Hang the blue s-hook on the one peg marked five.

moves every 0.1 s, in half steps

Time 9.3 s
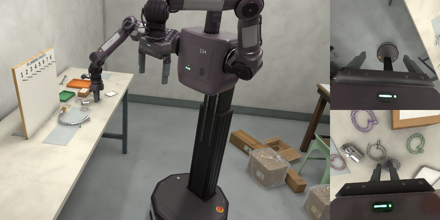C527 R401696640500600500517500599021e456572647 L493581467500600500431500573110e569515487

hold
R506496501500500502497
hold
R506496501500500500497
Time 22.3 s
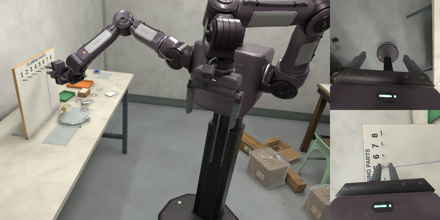C527 R356621572419512557514599499021e456554567 L533581401500600500415500553110e601515439

hold
hold
hold
hold
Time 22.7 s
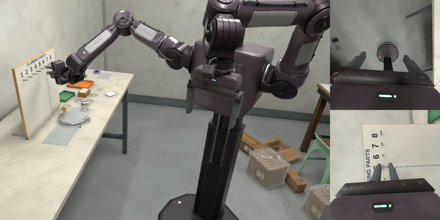C527 R356621572419512557514599499021e456554567 L533581401500600500415500553110e601515439

hold
hold
hold
hold
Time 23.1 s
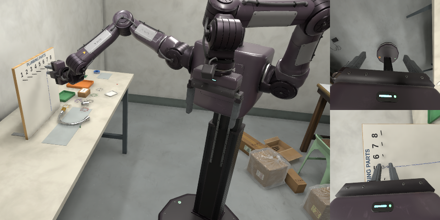C527 R356621572419512557514599499021e456554567 L533581401500600500415500553110e601515439

hold
hold
hold
hold
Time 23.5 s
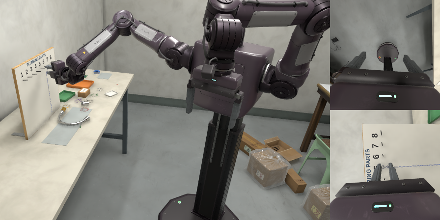C527 R356621572419512557514599499021e456554567 L533581401500600500415500553110e601515439

hold
hold
hold
hold
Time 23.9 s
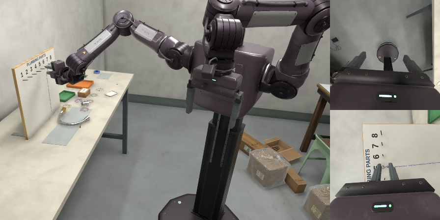C527 R356621572419512557514599499021e456554567 L533581401500600500415500553110e601515439

hold
R502498502
R498498502
R496498503
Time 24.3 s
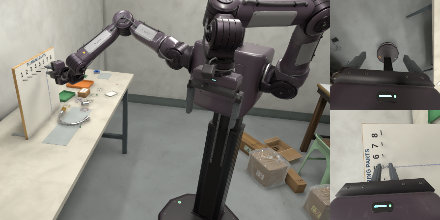C527 R356621572419512557514599499021e456555566 L533581401500600500415500553110e601515439

R496498503
R496498503
R496498503
R496498503
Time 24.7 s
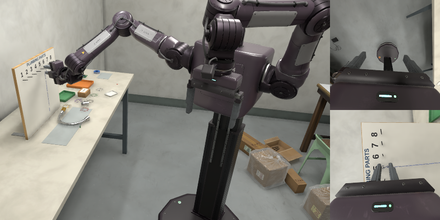C527 R354621573419512557514599499021e456555566 L533581401500600500415500553110e601515439

R496498501
R496498501
R496498501
R494498501
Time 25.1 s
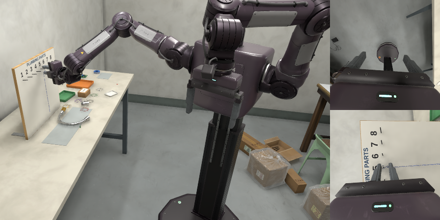C527 R352621573419512557514599499021e455556566 L533581401500600500415500553110e601515439

R494498503
R496498503
R496498501
R496498501
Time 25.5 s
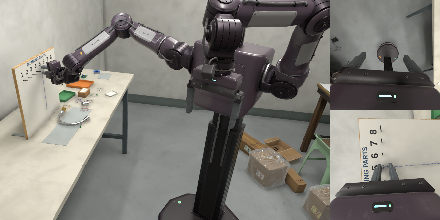C527 R350622573419512557514599499021e455557566 L533581401500600500415500553110e601515439

hold
hold
hold
hold
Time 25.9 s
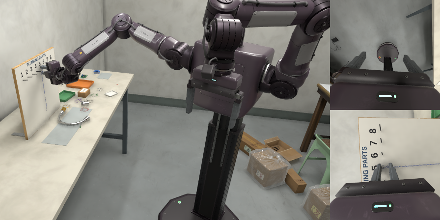C527 R350622573419512557514599499021e455558566 L533581401500600500415500553110e601515439

hold
hold
hold
hold
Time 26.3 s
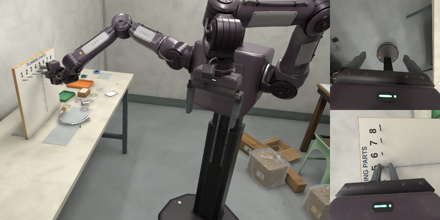C527 R350622573419512557514599499021e455558566 L533581401500600500415500553110e601515439

hold
hold
hold
R504498501500500500512
R504500501
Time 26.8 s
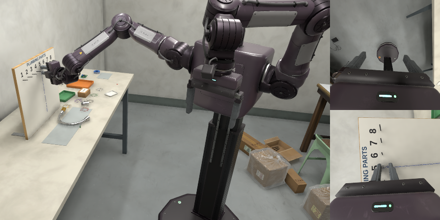C527 R350622573419512557514599499021e455558566 L533581401500600500415500553110e601515439

hold
hold
hold
hold
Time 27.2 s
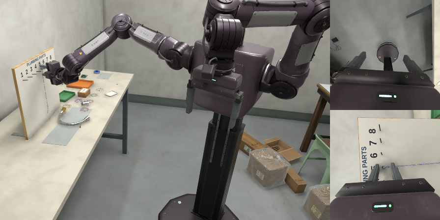C527 R350622573419512557514599499033e454558566 L533581401500600500415500553110e601515439

R506496501
R508496501
R514496500
R520494501
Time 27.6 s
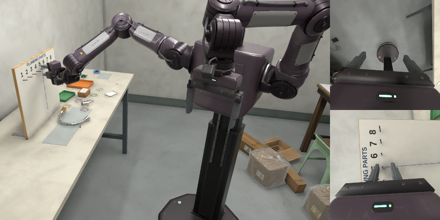C527 R352622573419512557514599499033e455557566 L533581401500600500415500553110e601515439

R526492499
R534492498e504486497
R542492497
R550492497
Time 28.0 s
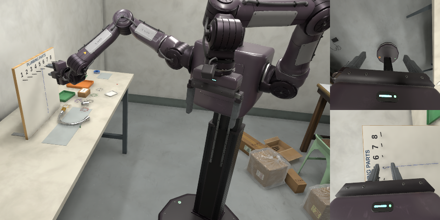C527 R359621572419512557514599499033e456553566 L533581401500600500415500553110e601515439

R554490497
R552490497
R546490498
R536492498
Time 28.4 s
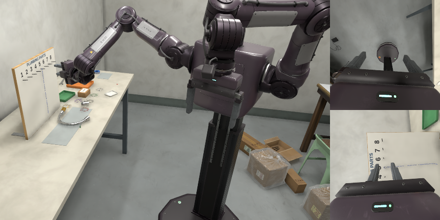C527 R369619571419512557514599499033e459550568 L533581401500600500415500553110e601515439

R526494499
R518496501
hold
hold
hold
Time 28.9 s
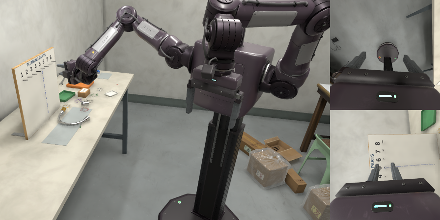C527 R372619571419512557514599499033e459550569 L533581401500600500415500553110e601515439

hold
hold
R504498499
hold
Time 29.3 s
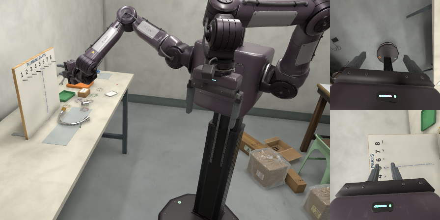C527 R372619571419512557514599499033e459550569 L533581401500600500415500553110e601515439

hold
hold
hold
hold
hold
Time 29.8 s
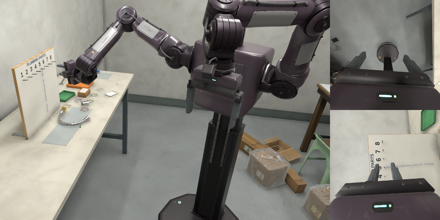C527 R372619571419512557514599499033e459550569 L533581401500600500415500553110e601515439

hold
hold
hold
hold
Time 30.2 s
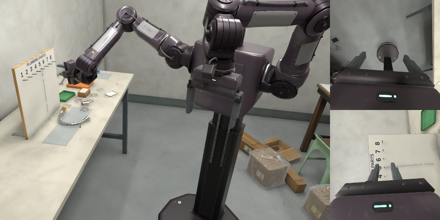C527 R372619571419512557514599499033e459550569 L533581401500600500415500553110e601515439

done
